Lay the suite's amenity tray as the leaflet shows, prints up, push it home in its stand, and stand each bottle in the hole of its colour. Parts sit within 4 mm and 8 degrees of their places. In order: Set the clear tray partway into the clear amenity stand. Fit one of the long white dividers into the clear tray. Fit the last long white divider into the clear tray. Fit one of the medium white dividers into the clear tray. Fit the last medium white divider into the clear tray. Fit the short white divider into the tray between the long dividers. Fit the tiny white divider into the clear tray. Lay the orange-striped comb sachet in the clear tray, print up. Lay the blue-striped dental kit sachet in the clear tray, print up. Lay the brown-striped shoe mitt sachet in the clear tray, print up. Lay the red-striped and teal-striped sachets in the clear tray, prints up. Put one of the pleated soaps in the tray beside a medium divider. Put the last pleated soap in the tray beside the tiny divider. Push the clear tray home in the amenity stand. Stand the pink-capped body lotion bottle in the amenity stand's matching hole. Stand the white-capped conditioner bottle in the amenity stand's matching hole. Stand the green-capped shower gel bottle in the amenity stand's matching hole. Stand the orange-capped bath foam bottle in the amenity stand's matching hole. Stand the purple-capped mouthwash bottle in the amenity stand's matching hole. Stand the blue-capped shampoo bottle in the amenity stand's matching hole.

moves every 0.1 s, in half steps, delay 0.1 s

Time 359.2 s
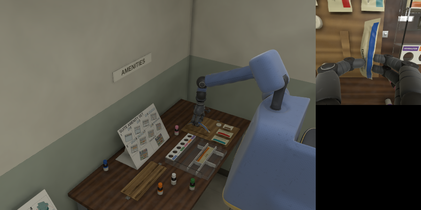C530 R579813717499600498441498420017t500480658i515519660m485519659e675685688

Rt500501499
R500496496m500499500
Ri500499500
Rt500501500
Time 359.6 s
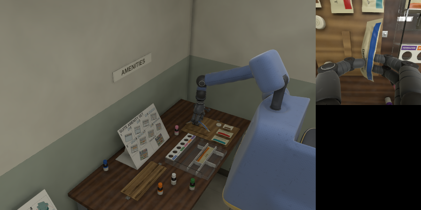C530 R579812717499600499441499420016t500480657i515518660m485519659e675685688

hold
Rm500499500
Rt500501500
hold
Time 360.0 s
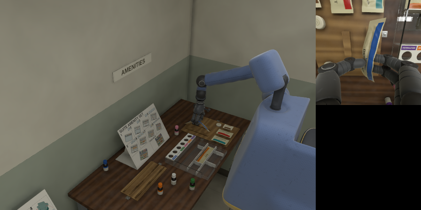C530 R579812717499600499441499420015t500481658i515518660m485518659e675685688

hold
hold
hold
R500468496
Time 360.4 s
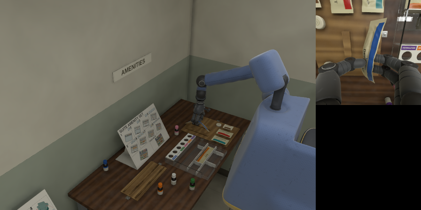C530 R579812717499600499441499420014t500481658i515518660m485518659e675685688

R499442490500502500500t500499501m500500501e508480499
R493444467500516500500
R489464443502530500500
R486482431502536500500
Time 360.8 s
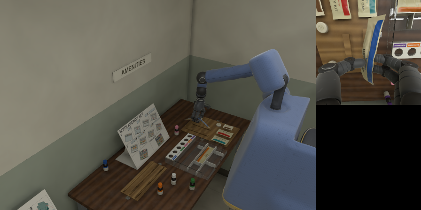C530 R578803711499600500432499427015t500481659i515518660m485518660e678682687

R484492428502538502500
R482496426500540502500
R486498427500538500500
R484498424500538500500
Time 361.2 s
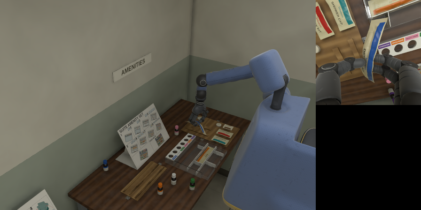C530 R574802696498600502414500449015t500480659i515518660m485518660e677683687

R484496426502538502500e488500503
R484496426502538502500
R484496426502540500500
R486498425500540500500
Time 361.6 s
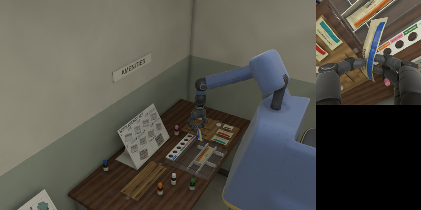C530 R571802681498600504403500476015t500480659i515518660m485518660e673684688

R484498426500538500500
R484498426500538500500
R484496426502538500500e459500507
R484496424502538498500e449496508
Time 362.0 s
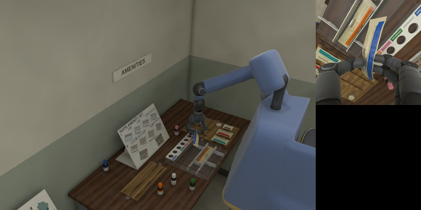C530 R568802666500600506400499504015t500480659i515518660m485518660e665685690

R484496426500538498500e441484507
R484498426500538498500
R484496428502538500500e433466506
R486498427500538498500
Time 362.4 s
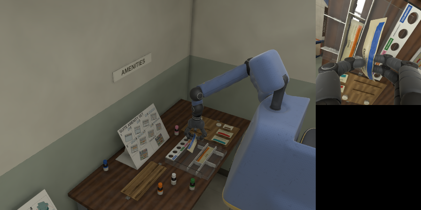C530 R564802651502600507405500532015t500480659i515518660m485518660e651681691

R486498431500538498500e424468499
R489514439500532498500e436490498
R490526453500524500500e450508500
R496536474500514500500
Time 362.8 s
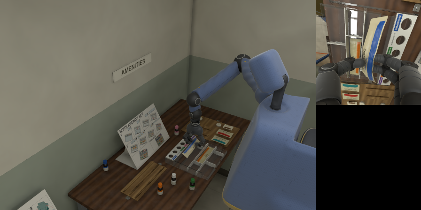C530 R562805639505600507415500553015t500480659i515518660m485518660e636678691

R499532490
R502520496
hold
hold
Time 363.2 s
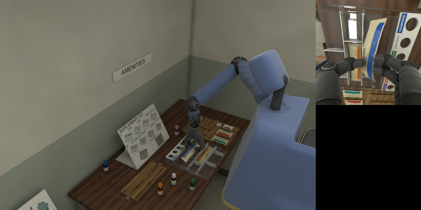C530 R561810638505600507417500555015t500480659i515518660m485518660e634680690

hold
hold
hold
hold
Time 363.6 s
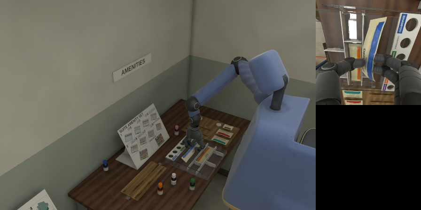C530 R561810638505600507417500555015t500480659i515518660m485518660e634680690

hold
hold
hold
hold
R505500494498500502500
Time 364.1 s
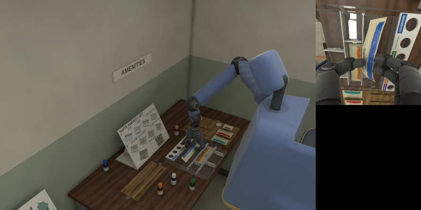C530 R561810638505600507417500555015t500480659i515518660m485518660e634680690

R507500491494500503500
R511500489494502505500
R511502491494502505500
R509506491494500503500
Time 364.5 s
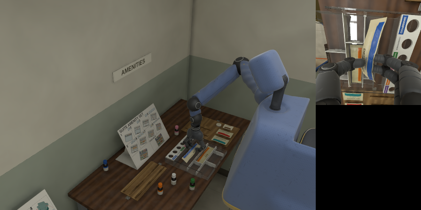C530 R563811636502600503417500556015t500480659i515518660m485518660e640682691

R505512492494500503500
R505520494
R502526496
R500530496
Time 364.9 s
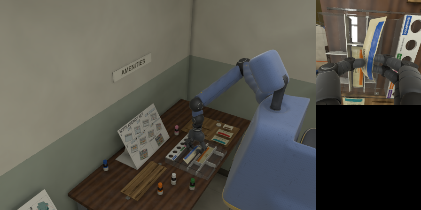C530 R564815635501600500417501556015t500480659i515518660m485518660e643685691

R500530498
R500528498e500512500
R496524500
R494520503
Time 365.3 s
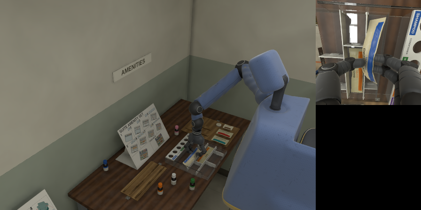C530 R564822635501600500417501556015t500480659i515518660m485518660e641688691

R490514505
R492506501
hold
hold
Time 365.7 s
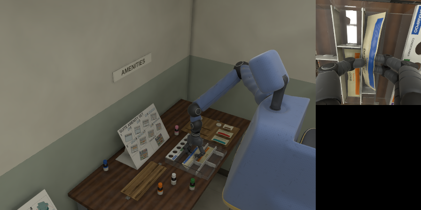C530 R562825637501600500417501556015t500480659i515518660m485518660e640689690

hold
hold
hold
hold
